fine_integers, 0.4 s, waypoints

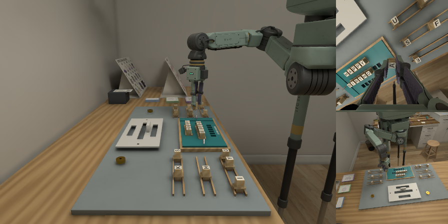R 524 -272 112, 3 2 -100, -73 -68 -3, 17. Base. Camera 811 582 340, -18 -94 -30, -98 19 -2
52385,-27225,11240,-28556,12369,-258,1720,0,0,0

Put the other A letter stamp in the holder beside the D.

53487,-20221,11178,-21629,22310,-477,1174,-21,9,0
